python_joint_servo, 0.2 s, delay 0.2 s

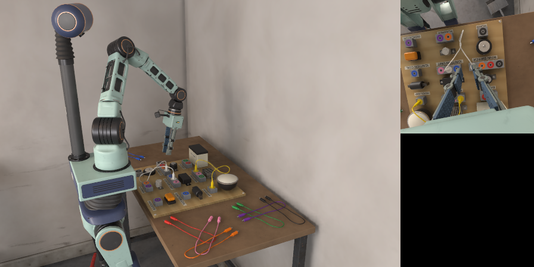R joints -63 35 -41 113 -149 -59 -2, 343 219 155, -25 -4 -97, -12 99 0, 28. Torso joints 450. Base. Camera -218 -1410 873, 39 85 -35, 91 -42 -1
arm.servo_j([-1.107, 0.605, -0.711, 1.969, -2.603, -1.032, -0.041])
arm.gripper.move(0.028)
torso.move(0.450)
base.move(0.000, 0.000, 0.000)

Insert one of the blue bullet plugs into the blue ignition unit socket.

arm.servo_j([-1.398, 0.554, -0.785, 2.046, -2.552, -0.830, 0.373])
